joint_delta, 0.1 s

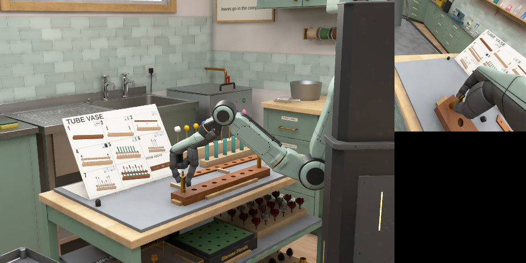R joints -84 11 119 -8 -91 13, 139 535 95, -2 7 -100, 35 94 6, 3, tips 18 40 149, 22 70 150, 8 54 84, -14 51 75. Torso joints 652. Base. Camera -1382 484 592, 98 0 -22, 0 -100 -1

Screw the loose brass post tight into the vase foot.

R499500501499499501499t503499499i499503500m500500499r500500500 B500500500
